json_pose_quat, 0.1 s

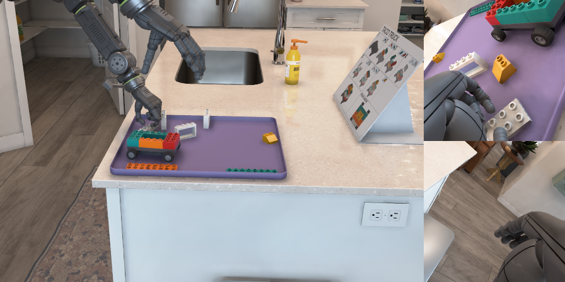R 575 -82 339, 0 0 -100, 100 0 0, 81, tips 13 -10 103, 18 89 104, 3 90 105, -11 90 102, -24 88 86. L 379 433 17, 0 0 -100, -93 37 0, 11, tips 15 -23 91, 15 -56 92, 6 -37 63, -8 -34 56, -18 -33 50. Base. Camera 779 -954 588, -14 91 -40, 99 15 1
{"right": {"position": [0.575, -0.082, 0.339], "rotation": [0.000, -0.707, -0.707, 0.001], "gripper": 0.081, "thumb": [0.013, -0.010, 0.103], "index": [0.018, 0.089, 0.104], "middle": [0.003, 0.090, 0.105], "ring": [-0.011, 0.090, 0.102], "little": [-0.024, 0.088, 0.086]}, "left": {"position": [0.379, 0.433, 0.017], "rotation": [0.001, 0.560, -0.828, -0.002], "gripper": 0.011, "thumb": [0.015, -0.023, 0.091], "index": [0.015, -0.056, 0.092], "middle": [0.006, -0.037, 0.063], "ring": [-0.008, -0.034, 0.056], "little": [-0.018, -0.033, 0.050]}, "base": [0.000, 0.000, 0.000]}

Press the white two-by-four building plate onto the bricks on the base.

{"right": {"position": [0.576, -0.081, 0.339]}, "left": {"position": [0.379, 0.434, 0.008], "rotation": [0.001, 0.557, -0.831, -0.002], "thumb": [0.015, -0.024, 0.090], "index": [0.014, -0.056, 0.092], "ring": [-0.008, -0.034, 0.055]}}
